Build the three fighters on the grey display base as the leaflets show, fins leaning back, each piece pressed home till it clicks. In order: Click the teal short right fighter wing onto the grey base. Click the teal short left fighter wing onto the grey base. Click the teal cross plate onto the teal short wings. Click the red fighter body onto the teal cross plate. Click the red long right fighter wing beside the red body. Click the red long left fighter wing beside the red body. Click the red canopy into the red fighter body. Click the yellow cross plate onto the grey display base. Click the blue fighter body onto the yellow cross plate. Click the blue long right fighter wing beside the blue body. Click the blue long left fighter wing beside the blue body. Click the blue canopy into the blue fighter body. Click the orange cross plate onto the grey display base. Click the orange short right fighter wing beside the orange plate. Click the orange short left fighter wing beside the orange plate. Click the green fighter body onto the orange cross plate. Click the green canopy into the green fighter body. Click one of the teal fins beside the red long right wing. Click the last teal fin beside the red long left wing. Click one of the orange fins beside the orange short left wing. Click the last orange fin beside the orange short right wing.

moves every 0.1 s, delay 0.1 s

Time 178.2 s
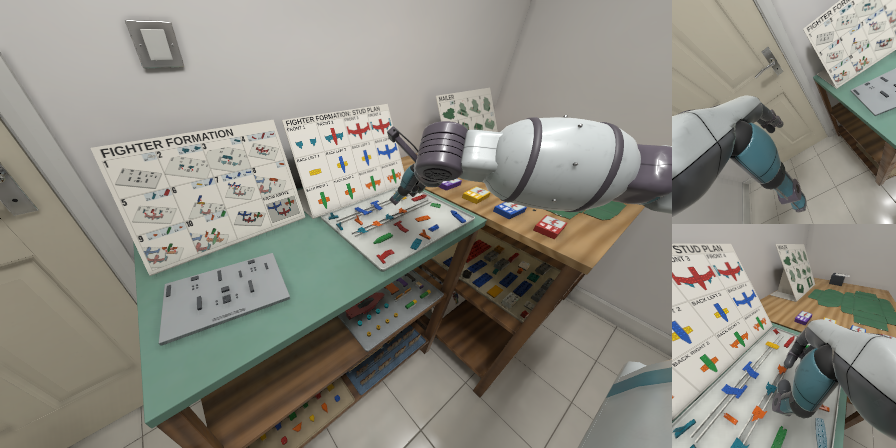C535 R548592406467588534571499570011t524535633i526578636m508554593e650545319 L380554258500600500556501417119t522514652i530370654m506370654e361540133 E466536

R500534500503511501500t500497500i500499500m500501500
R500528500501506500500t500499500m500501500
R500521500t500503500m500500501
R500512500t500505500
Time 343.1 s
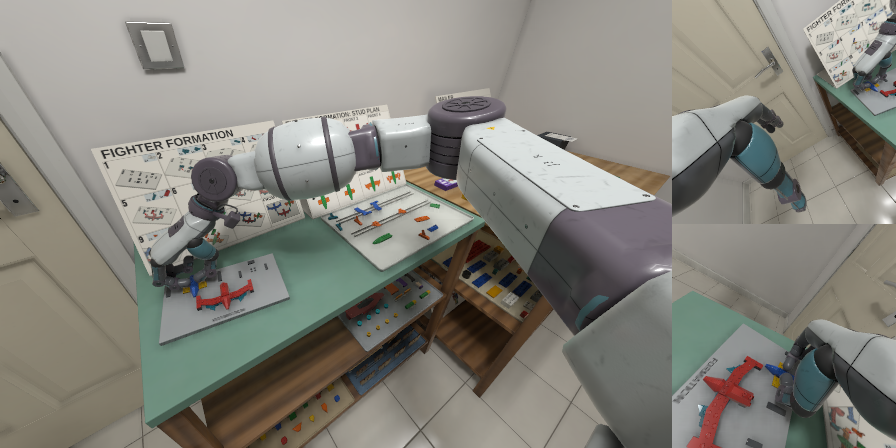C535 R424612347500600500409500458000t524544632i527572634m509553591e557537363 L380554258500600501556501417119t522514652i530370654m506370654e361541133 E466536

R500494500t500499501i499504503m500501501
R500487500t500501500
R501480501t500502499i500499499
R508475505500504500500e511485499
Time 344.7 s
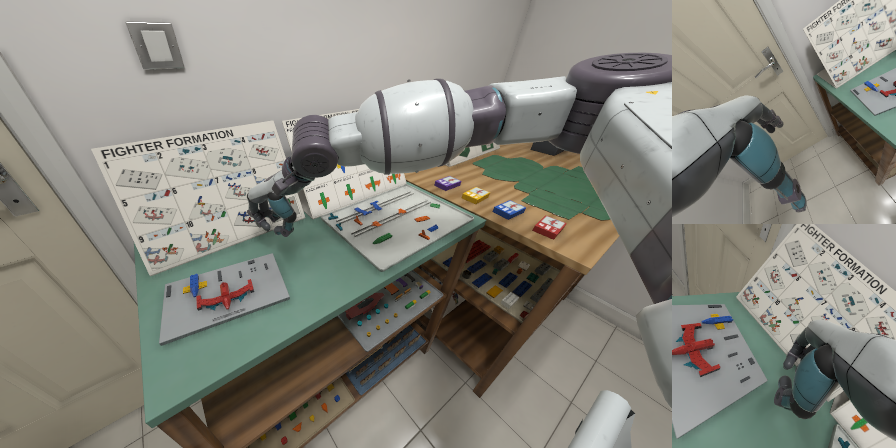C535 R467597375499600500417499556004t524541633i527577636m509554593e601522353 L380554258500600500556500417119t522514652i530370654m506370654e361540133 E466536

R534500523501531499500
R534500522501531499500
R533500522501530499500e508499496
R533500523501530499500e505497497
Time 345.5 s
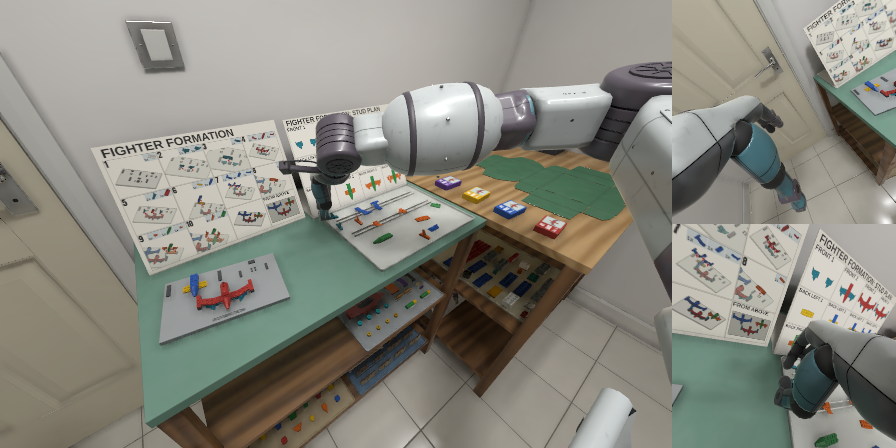C535 R495596395499600501492498600004t524541633i527577636m509554593e612524348 L380554258500600500556501417119t522514652i530370654m506370654e361540133 E466536

R536500525500531498500e496499502
R537500525500531498500e496499502
R539500526500531498500e496500502
R542501528500531498500e496501502
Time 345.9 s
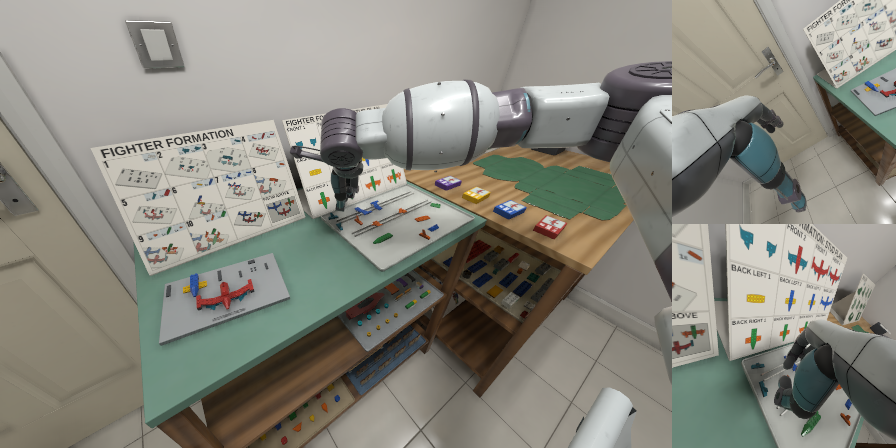C535 R511596405499600502536498593004t524541633i527577636m509554593e612524348 L380554258500600500556501417119t522514652i530370654m506370654e361540133 E466536

R544501530500530498500e496501502
R544503530500528498500
R542507528500525498500
R535514523500520498500
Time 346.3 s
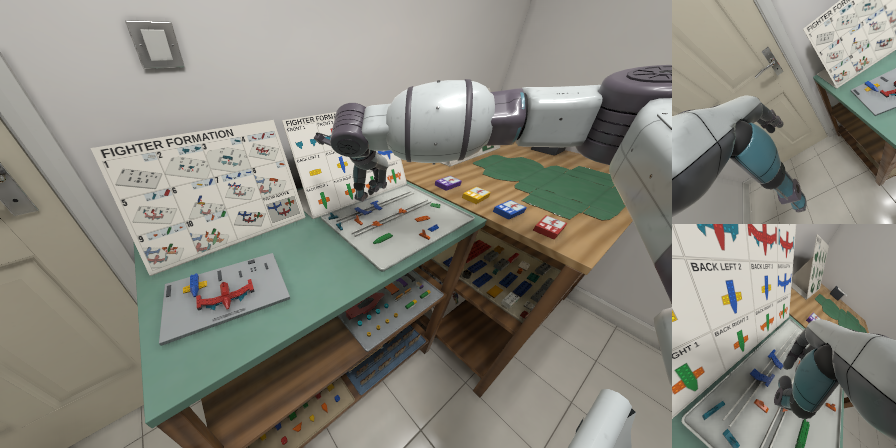C535 R529597417501600502571498571004t524541633i527577636m509554593e612525348 L380554258500600500556501417119t522514652i530370654m506370654e361540133 E466536

R525519518500514498500e496506503
R514520510500508499500e495503503
R505516504
R501510500
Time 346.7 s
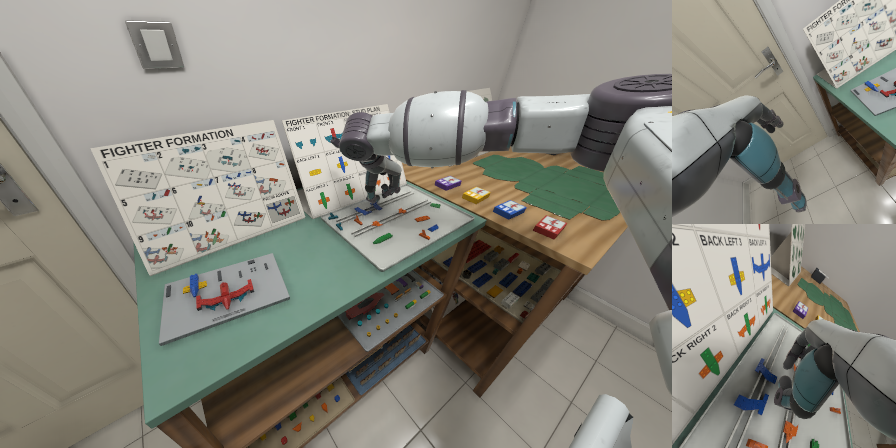C535 R538604423502600501582498557004t524541633i527577636m509554593e611528349 L380554258500600500556500417119t522514652i530370654m506370654e361540132 E466536

hold
hold
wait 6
R499504503
R499508505
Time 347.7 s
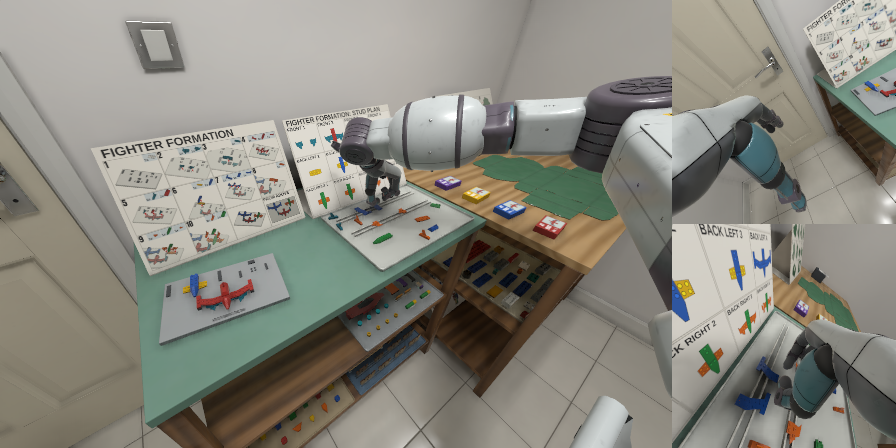C535 R538606423502600501582497557004t524541633i527577636m509554593e611529349 L380554258500600500556500417119t522514652i530370654m506370654e361540133 E466536

R499512505
R498513504
R499512502
R500509500
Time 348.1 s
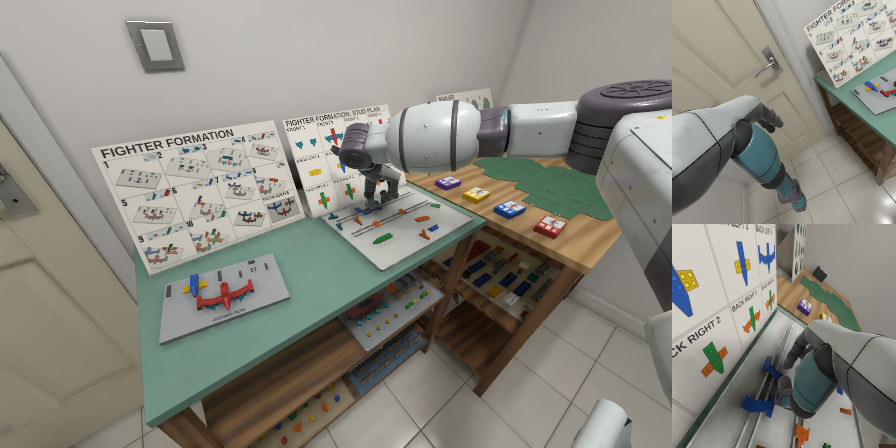C535 R538610425502600501582497557004t524541633i527577636m509554593e609530350 L380554258500600500556500417119t522514652i530370654m506370654e361540133 E466536

R500505500
R500504500
hold
hold
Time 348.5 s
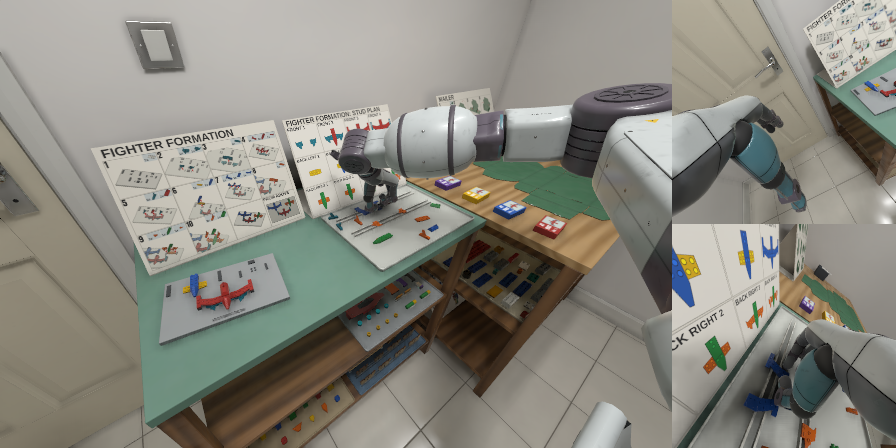C535 R538613425502600501582497557004t524541633i527577636m509554593e609531351 L380554258500600500556501417119t522514652i530370654m506370654e361540133 E466536

Rt500502500i500498500
Rt500505500i500495500
Rt500505500
Rt500504500i501495500
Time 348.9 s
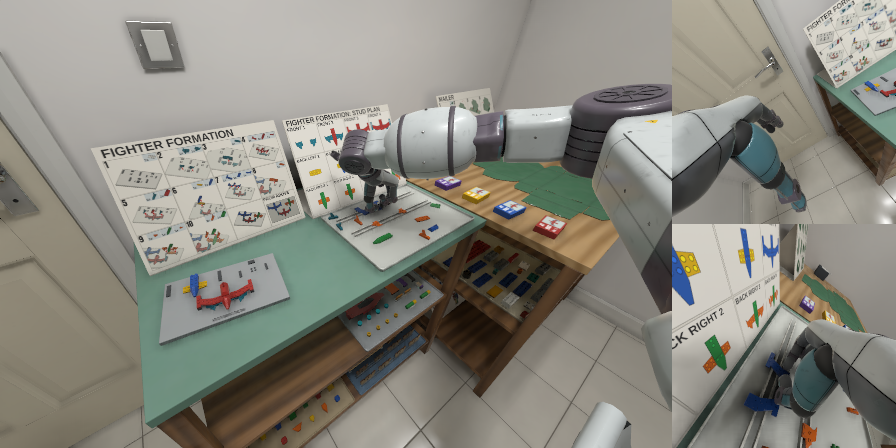C535 R538613425502600501582497557001t524543633i527574636m509554593e609532351 L380554258500600500556500417119t522514652i530370654m506370654e361540133 E466536

Rt500500499i500498499
Rt501502497i501496497m500500497
Rt501504497i501496497m500499496
hold
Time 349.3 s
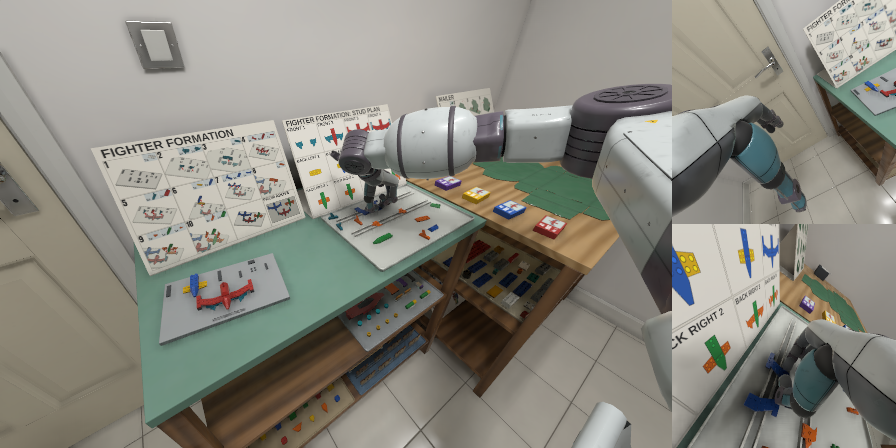C535 R538613425502600501582497557001t524542633i527573636m509554591e609532351 L380554258500600500556500417119t522514652i530370654m506370654e361540133 E466536

Ri501496498m500500496
Rm500500496
Rm500500496
R500499500m500500496
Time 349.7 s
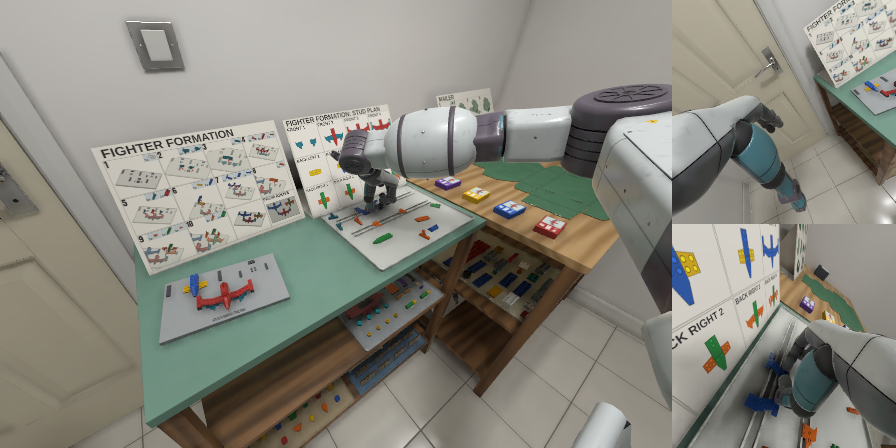C535 R538613425502600501582497557001t524542633i527573635m509554586e609532351 L380554258500600500556500417119t522514652i530370654m506370654e361540133 E466536

R500492500
R498484499500499500500m500500496
R493476495500498500500e501490498
R487472490500497500500t501505498m500501497e498486499
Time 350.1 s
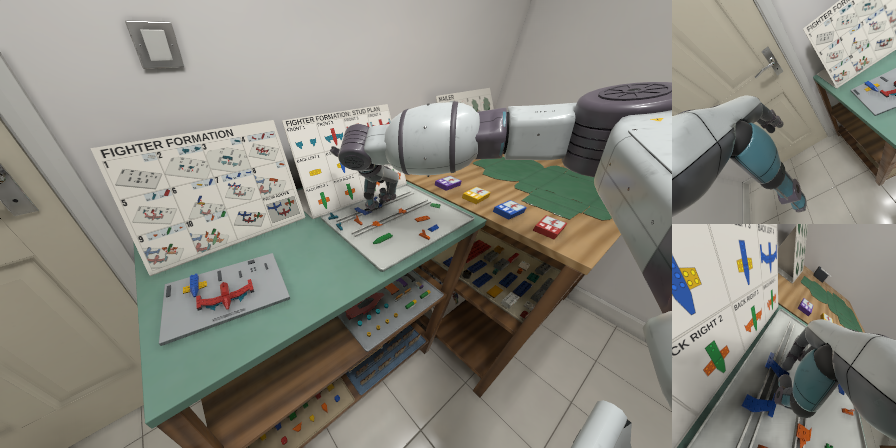C535 R537609425502600501582497558001t524542633i527573635m509554582e610531350 L380554258500600500556500417119t522514652i530370654m506370654e361540132 E466536

R476472483500494500500
R466477477500491500500
R459485472499489500500m500501498e486491505
R457491470499488500500e484492506
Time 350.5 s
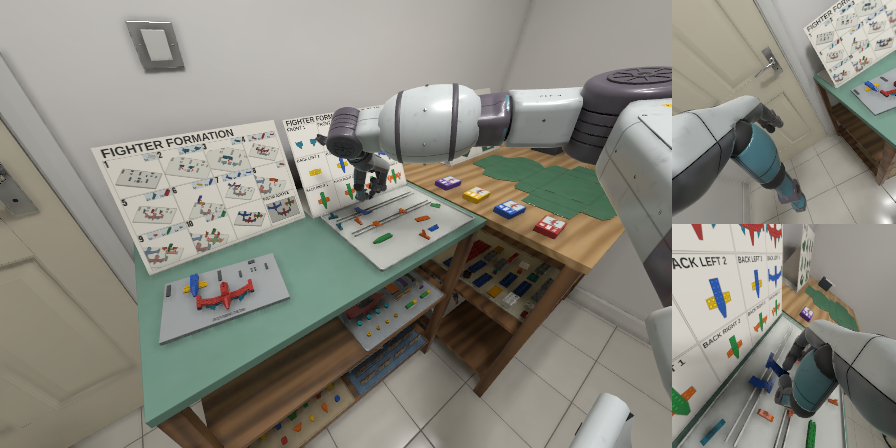C535 R526598417502600502575497566001t524542633i527573635m509555580e608526350 L380554258500600500556500417119t522514652i530370654m506370654e361540133 E466536

R456495469499486500500e483492506
R456498468499485500500e483494506
R455499468499484501500e481494506
R455501468499484501500e479496507 Le499500499
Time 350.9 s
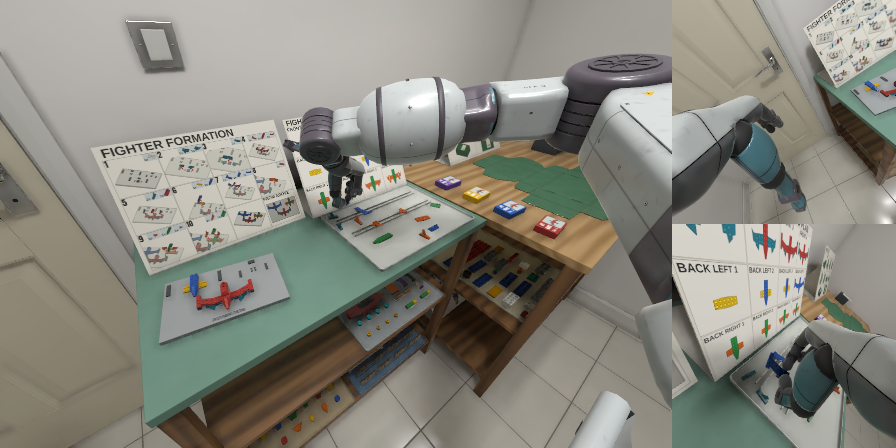C535 R508596404502600502560497580001t524542633i527573635m509556578e601522353 L380554258500600500556500417119t522514652i530370654m506370654e361540133 E466536

R455500469499483501500e477496507
R455500469499483501500e478493506
R456501469499482501500e476496506
R456501469499482500500e475496506
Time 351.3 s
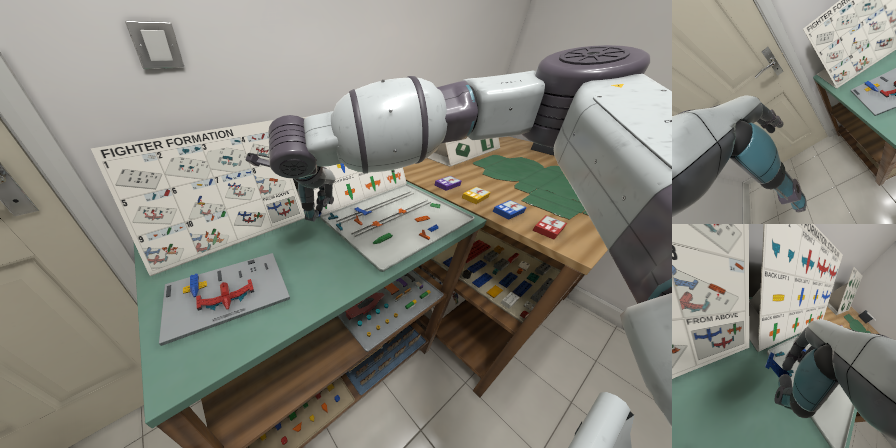C535 R489597391501600501539498592001t524542633i527573635m509556578e591520356 L380554258500600500556500417119t522514652i530370654m506370654e361540133 E466536

R455500469499482501500e474494505
R456501468498482501500e473497505
R456499469499482501500e472496504
R455499469499482501500e471495504 Le500499499
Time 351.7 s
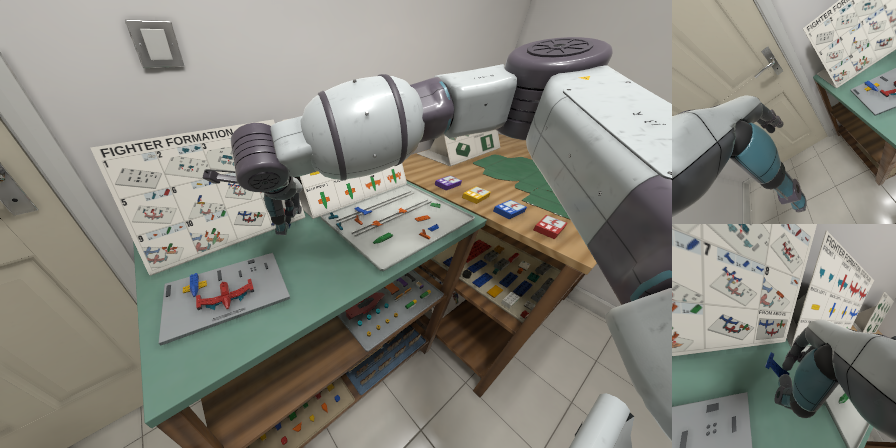C535 R470597378501600500514500599001t524542633i527573635m509556578e580518358 L380554258500600500556500417119t522514652i530370654m506370654e361540133 E466536

R456501468499482501500e470496503
R455500469499483501500e469498503
R456501469499484500500e465498502
R455500469499485501500e464499501
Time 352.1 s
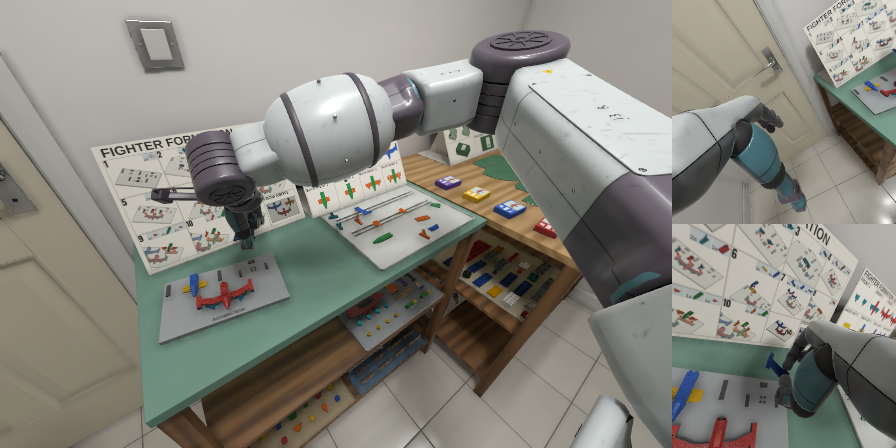C535 R451597364501600500489500599001t524542633i527573635m509556578e566516360 L380554258500600500556500417119t522514652i530370654m506370654e361540133 E466536

R455501469499486501500e464498500
R456504469499487501500e462501499
R458507471499488501500e462503498
R462515473499490500500e463507498
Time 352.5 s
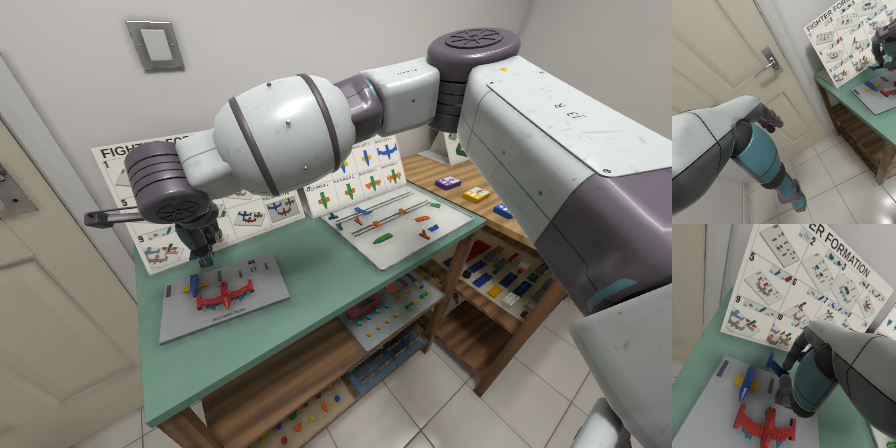C535 R433598351501600499469501595001t524542633i527573635m509556578e550516360 L380554258500600500556500417119t522514652i530370654m506370654e361540133 E466536

R471521480500493501500
R482524487500496501500
R492522495
R498517499500499501500
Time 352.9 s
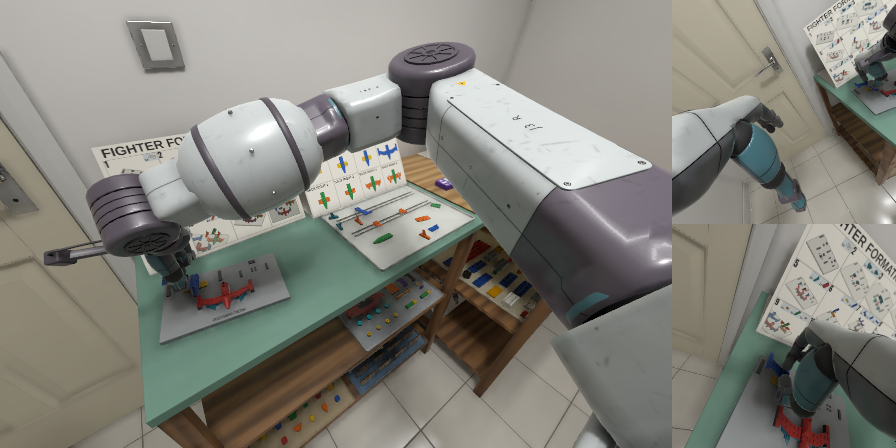C535 R422606344502600499461502592001t524542633i527573635m509556578e537520359 L380554258500600500556500417119t522514652i530370654m506370654e361540133 E466536

R500510500
hold
hold
hold
hold
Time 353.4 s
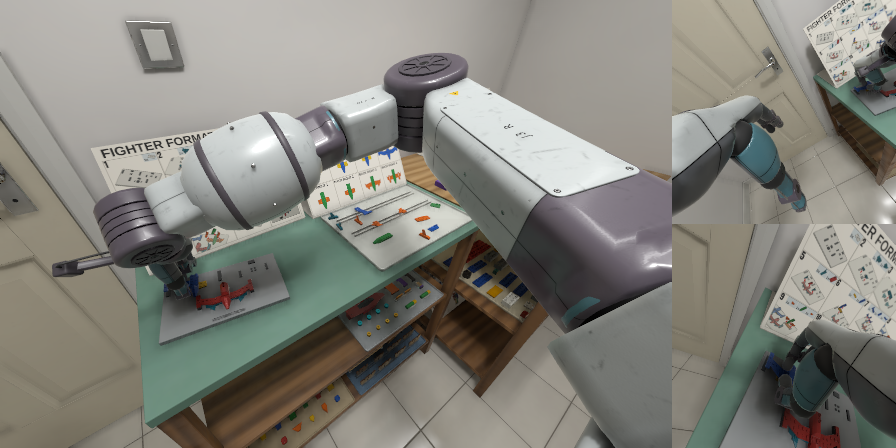C535 R422610344501600499460501592001t524542633i527573635m509556578e536523360 L380554258500600500556501417119t522514652i530370654m506370654e361540133 E466536

hold
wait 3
R499502499501502497500
R498503499503503495500e481494495
R498505499503502496500
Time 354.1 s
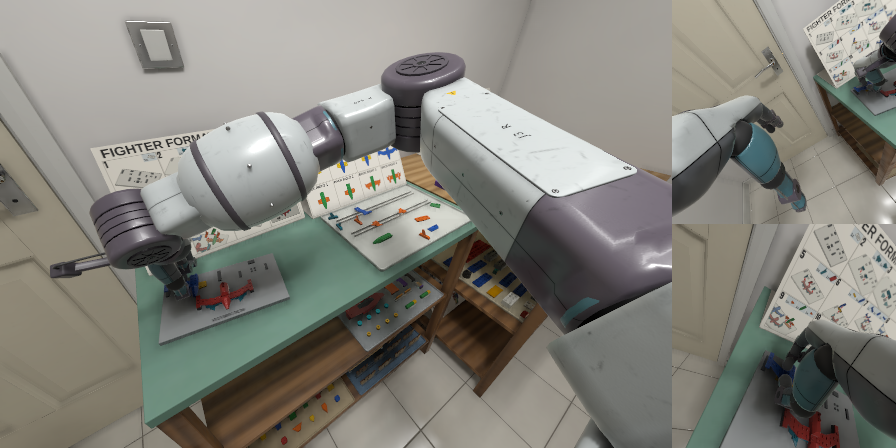C535 R422610344503600499462502592001t524542633i527573635m509556578e535523359 L380554258500600500556500417119t522514652i530370654m506370654e361540133 E466536

R499506499
R501506500
R501504500
R501503500
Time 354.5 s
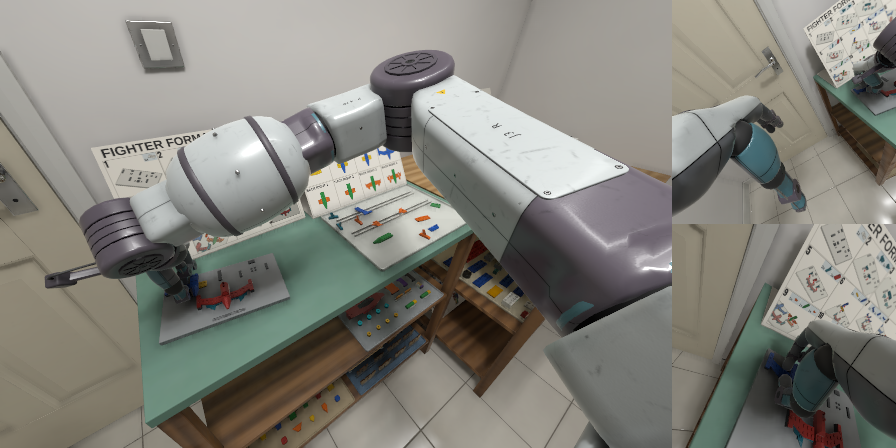C535 R422612344506600502463501593001t524542633i527573635m509556578e531522358 L380554258500600500556500417119t522514652i530370654m506370654e361540133 E466536

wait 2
R499502500
R500502501
hold
R501502501
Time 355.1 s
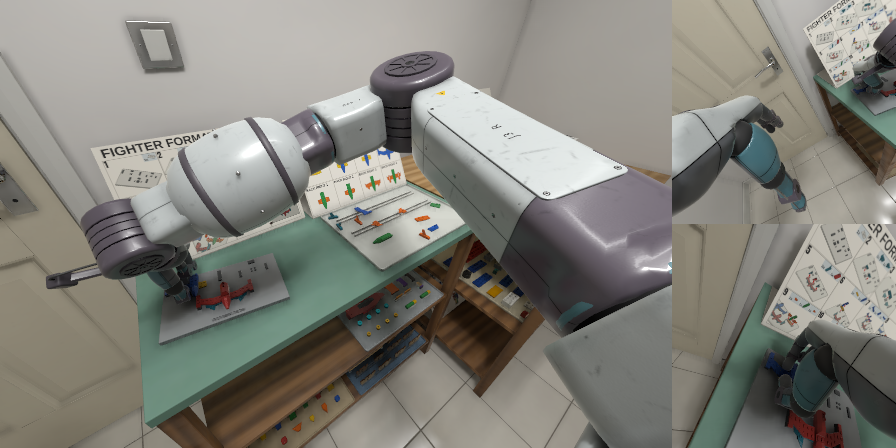C535 R422612344506600502463500593002t524542633i527573635m509556578e531523359 L380554258500600500556501417119t522514652i530370654m506370654e361540133 E466536

hold
hold
R500502500t502506498i500496499
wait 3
R500500501500500498500
R500498500500501497500
hold
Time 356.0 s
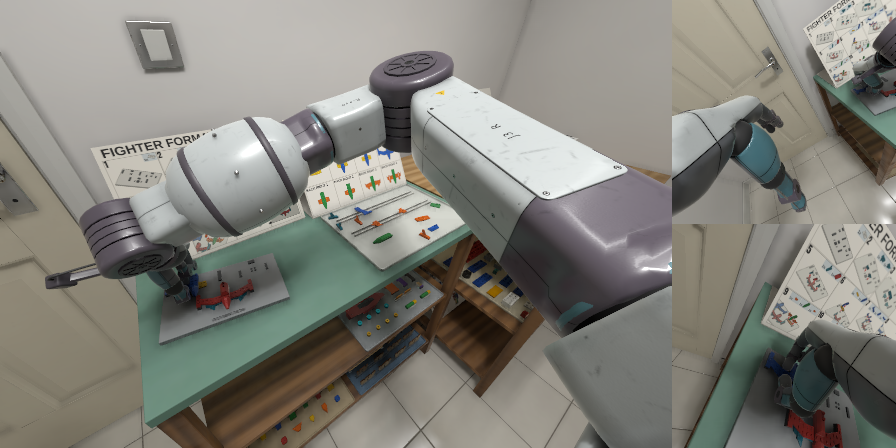C535 R422612344507600502463501593001t525543634i527573636m509556578e531523358 L380554258500600500556501417119t522514652i530370654m506370654e361540133 E466536

hold
R500501501
R500503500
hold
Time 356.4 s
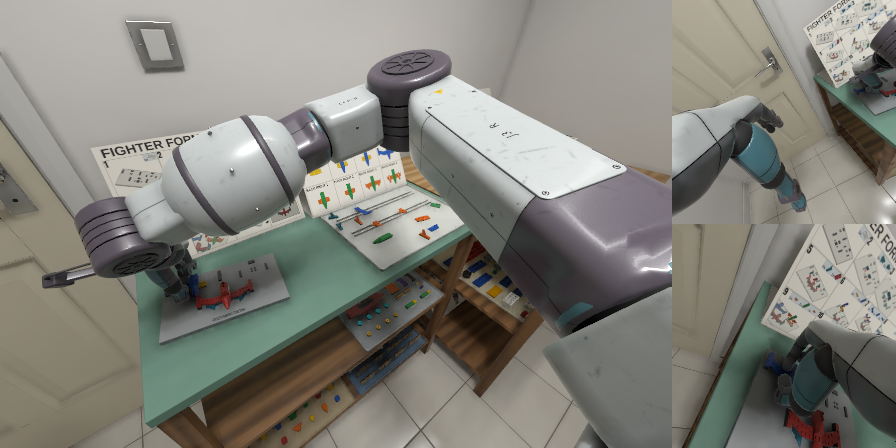C535 R422612344508600502464501593001t525543634i527573636m509556578e530522358 L380554258500600500556501417119t522514652i530370654m506370654e361540133 E466536

R501503499
hold
R500503500
R500502501
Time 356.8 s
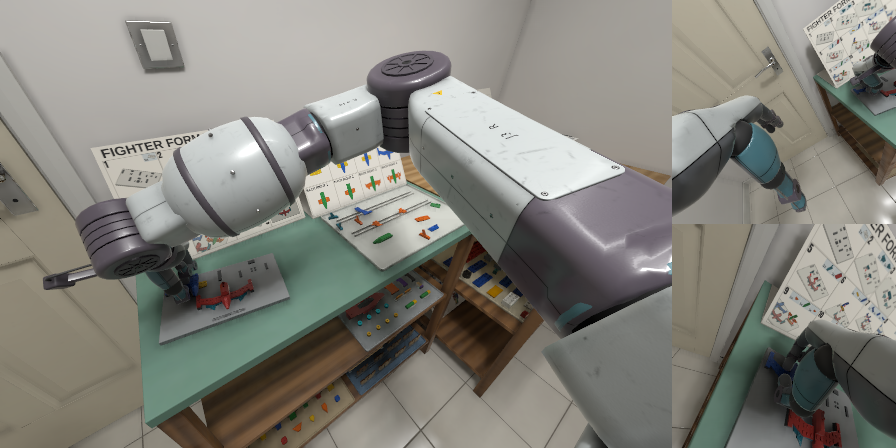C535 R422612344508600502464501593001t525543633i527574636m509556578e530523358 L380554258500600500556501417119t522514652i530370654m506370654e361540133 E466536

R500502502
R501502501
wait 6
R501500500
R501498500501500500500t500505498
Re500494499
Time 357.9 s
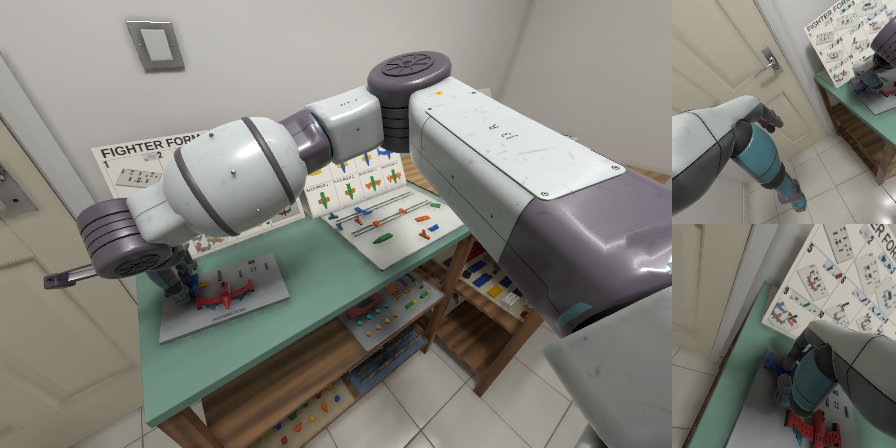C535 R422612344508600502464501593001t526543633i527573636m509556578e530523358 L380554258500600500556501417119t522514652i530370654m506370654e361540133 E466536

hold
R500501500
R501504500
hold
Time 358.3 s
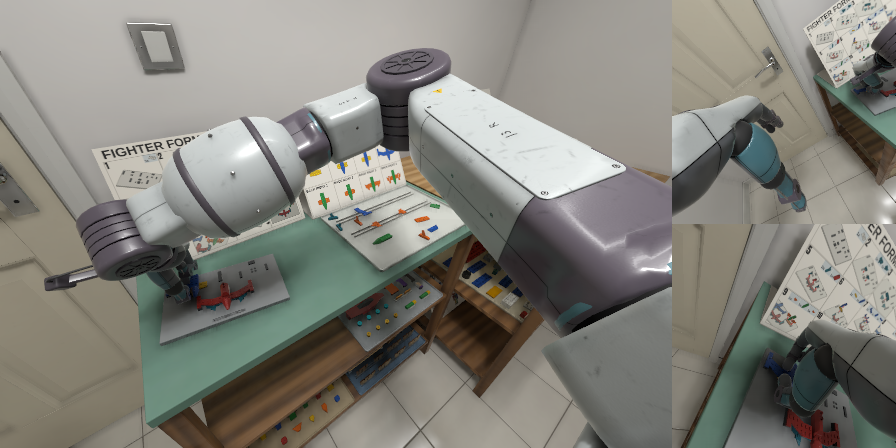C535 R422613344508600503464500593001t525543634i527573636m509556578e530522358 L380555258500600500556500417119t522514652i530370654m506370654e361540133 E466536

R501503500
hold
R500503501
hold
R501502502
hold
R502502501
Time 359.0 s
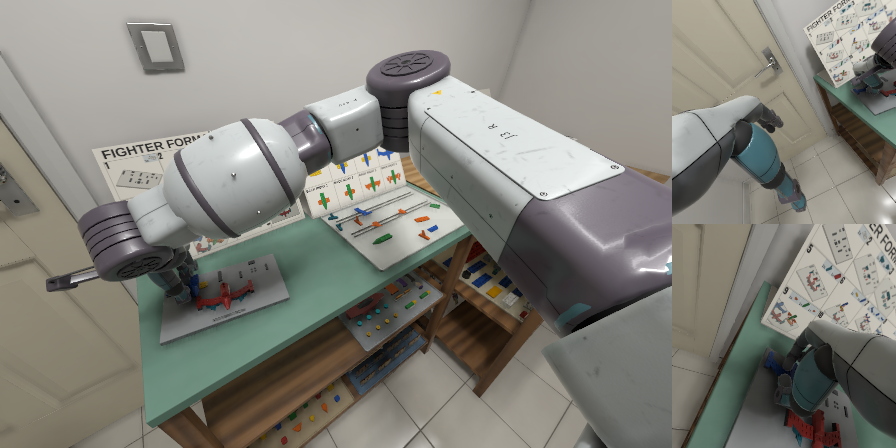C535 R422613344508600503464500593001t525543633i527573636m509556578e530523358 L380555258500600500556501417119t522514652i530370654m506370654e361540133 E466536

hold
R501502500
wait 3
R501500501
R501498501500500499500
hold
hold
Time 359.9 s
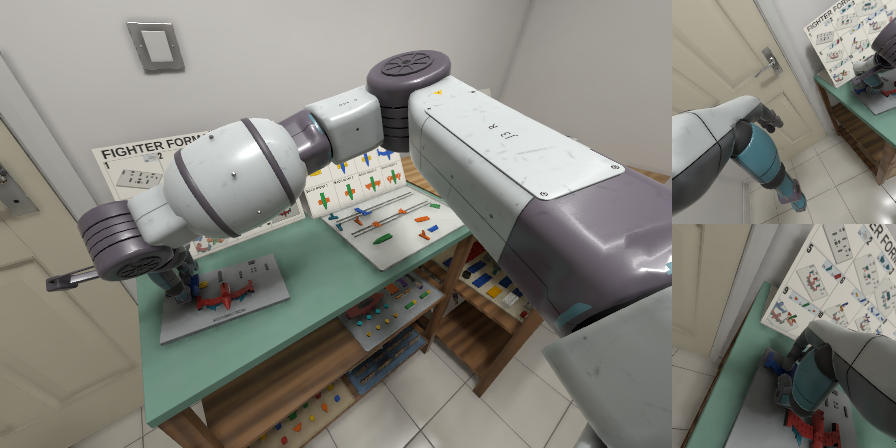C535 R422613344509600503464501593001t525543633i527573636m509556578e530522358 L380555258500600500556500417119t522514652i530370654m506370654e361540133 E466536

R501501500
R500503500t499505498
R501503499
R501503499
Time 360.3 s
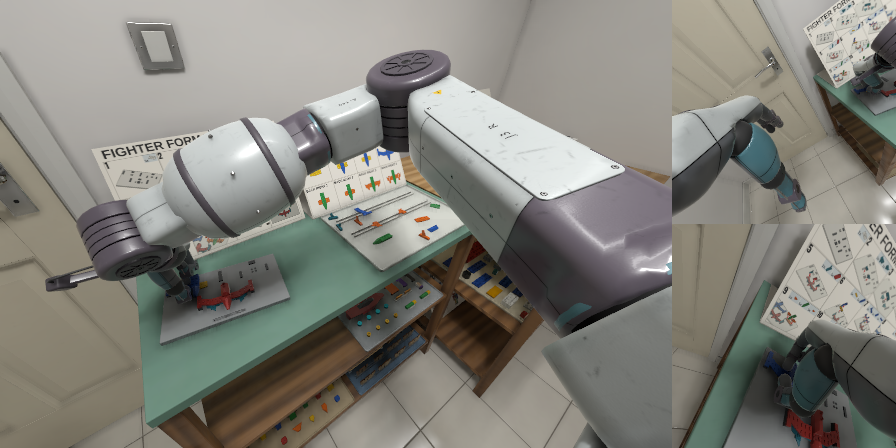C535 R422613344509600503464501593001t525543633i527573636m509556578e530523358 L380555258500600500556501417119t522514652i530370654m506370654e361540133 E466536

hold
R500503500
R500503501
R501503502
hold
R502503501
hold
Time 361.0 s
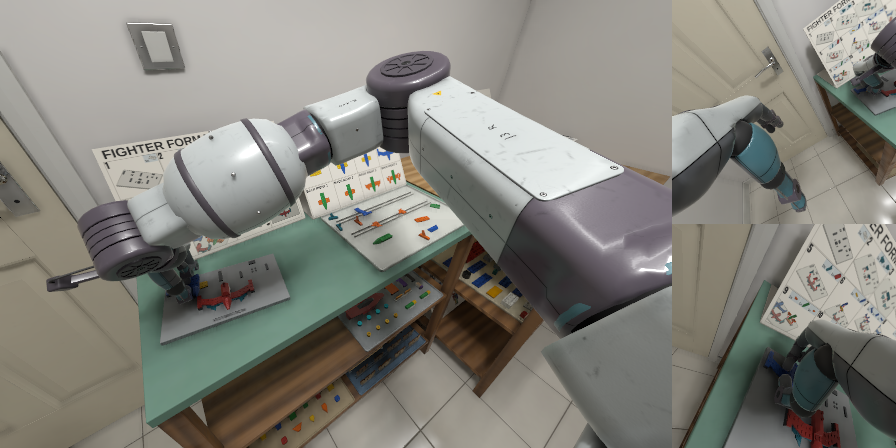C535 R422613344509600503463500593001t525543633i527573636m509556578e530523358 L380555258500600500556501417119t522514652i530370654m506370654e361540133 E466536

R501503500
R501503500500500499500
hold
hold
R501500500501500499500
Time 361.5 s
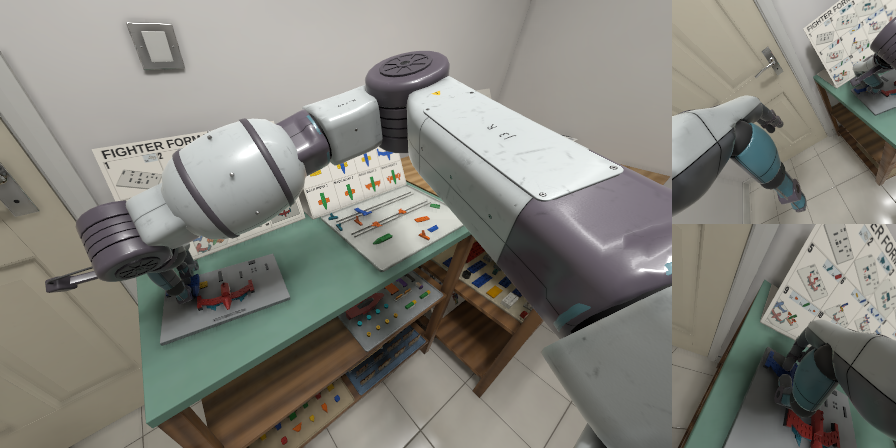C535 R422613344509600503463501593001t524543633i527573636m509556578e529523358 L380555258500600500556501417119t522514652i530370654m506370654e361540133 E466536

R502498500502500499500
hold
R501499500
R500501500
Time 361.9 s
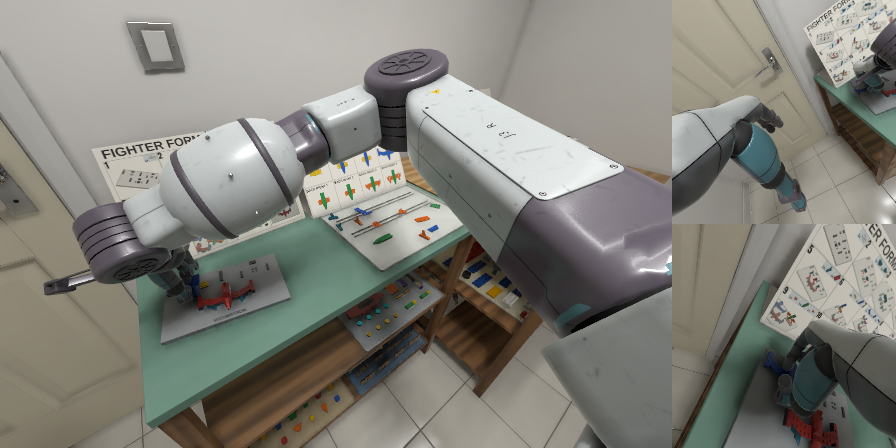C535 R423613344510599505463499593001t524543633i527574636m509556578e529522358 L380555258500600500556500417119t522514652i530370654m506370654e361540133 E466536

R500503500
R501503500t500504498i501495497
R501503500
R501503500500500499500
R500503500
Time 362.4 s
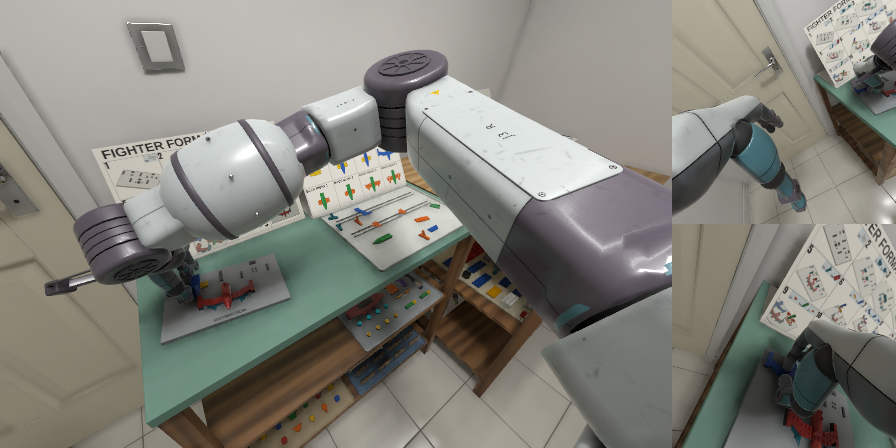C535 R423613344510599505463499593001t524543633i527574636m509556578e529523358 L380555258500600500556501417119t522514652i530370654m506370654e361540133 E466536

R500503501
hold
R501502501
R502502501e501498500
Re501498500
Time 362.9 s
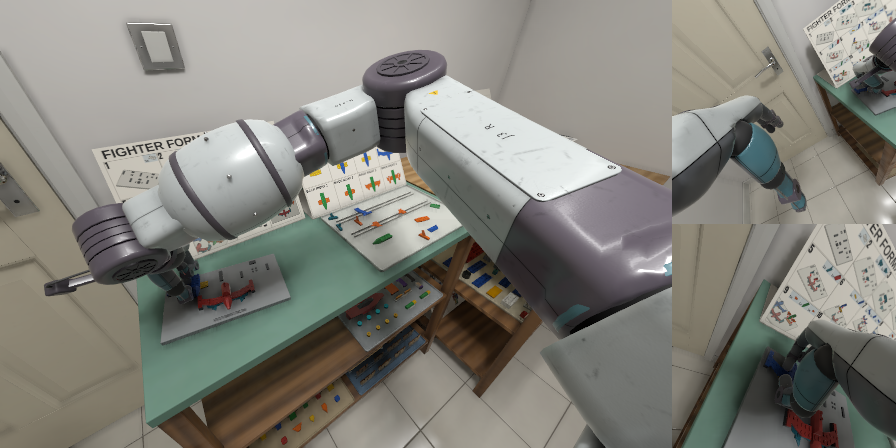C535 R423613344511599505463499593001t524543633i527573635m509556578e528523358 L380555258500600500556501417119t522514652i530370654m506370654e361540133 E466536

R501503500
hold
hold
hold
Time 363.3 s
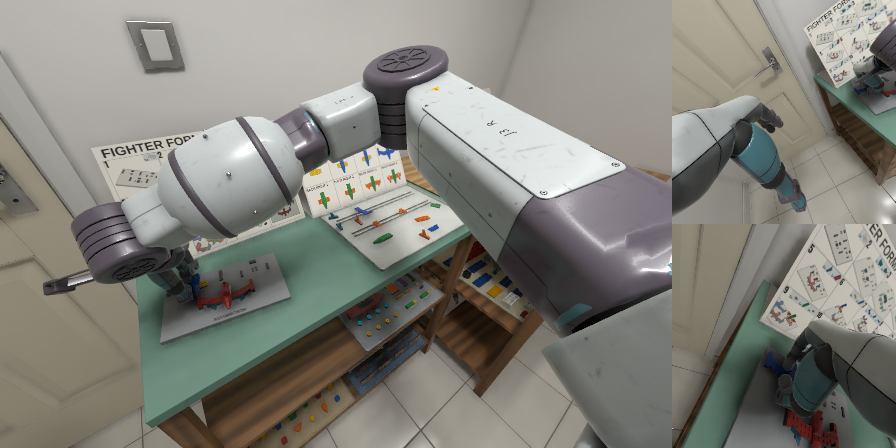C535 R423612344511599505463499593001t524543633i527573635m509556578e528521358 L380554258500600501556501417119t522514652i530370654m506370654e361540133 E466536

R501495501
R502487501
R508477502500498500500e514484500
R516473504500497501500
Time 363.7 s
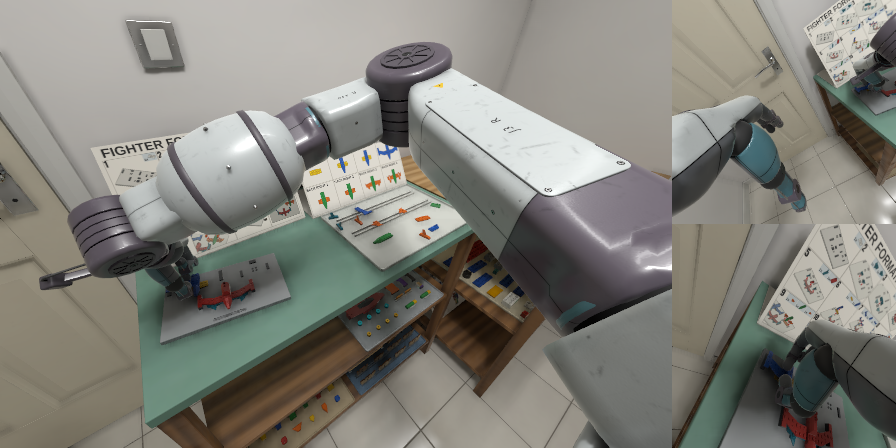C535 R424609344511599505463499593001t524543633i527573635m509556578e529520357 L380554258500600500556500417119t522514652i530370654m506370654e361540133 E466536

R530474508500494501500
R542481512499492501500e558492506
R549489515499490501500e569495505
R552495516499488501500e574502502
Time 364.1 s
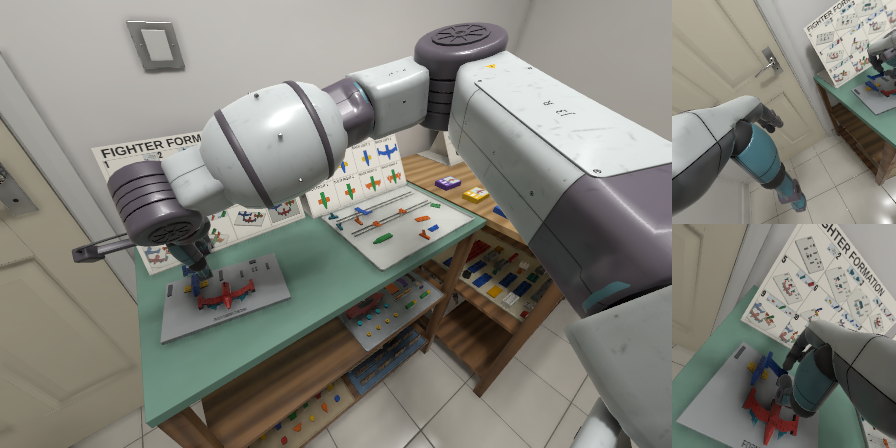C535 R437600348509599506455499589001t524543633i527573635m509556578e546515359 L380554258500600501556501417119t522514652i530370654m506370654e361540133 E466536

R553499515499487501500e577506498
R553499516499486501500e579510493
R553500516498486501500e581513488
R553500516498485501500e580514482
